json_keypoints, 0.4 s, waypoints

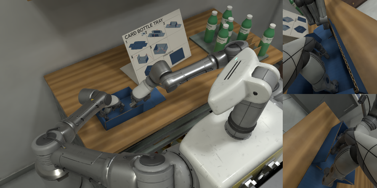R 577 -54 69, 24 -10 -97, 5 99 -9, 25, tips 15 22 122, 16 81 124, 7 47 80, -11 43 71. L 624 72 16, 2 0 -100, -9 100 0, 43, tips 12 -10 131, 16 -92 133, 6 -47 80, -11 -43 71. Base. Camera -124 428 1115, 54 -38 -75, -56 -83 1
{"right": {"points": [548.5, -42.2, 184.8, 576.1, -76.7, 70.9, 578.4, -31.6, 66.8], "thumb": [15.0, 22.3, 122.4], "index": [16.4, 80.8, 124.1], "middle": [6.6, 46.8, 80.5], "ring": [-10.9, 43.4, 71.4]}, "left": {"points": [622.4, 72.4, 135.9, 621.3, 103.3, 15.7, 627.1, 40.7, 16.0], "thumb": [12.3, -10.3, 131.0], "index": [16.1, -92.0, 132.6], "middle": [6.4, -46.9, 79.7], "ring": [-10.7, -43.5, 70.9]}, "base": [0.0, 0.0, 0.000]}

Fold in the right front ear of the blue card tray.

{"right": {"points": [578.9, -75.3, 213.0, 596.0, -104.0, 95.6, 599.8, -59.5, 93.8], "thumb": [14.7, 22.3, 122.4], "index": [16.6, 79.3, 123.4], "middle": [6.4, 46.9, 80.2], "ring": [-10.9, 43.4, 71.7]}, "left": {"points": [620.6, 74.6, 120.9, 618.4, 104.5, 0.9, 623.9, 44.7, 0.9], "thumb": [12.2, -10.1, 130.5], "index": [17.3, -86.8, 133.1], "middle": [6.5, -47.1, 79.0], "ring": [-10.6, -43.3, 70.7]}, "base": [0.0, -0.1, 0.000]}
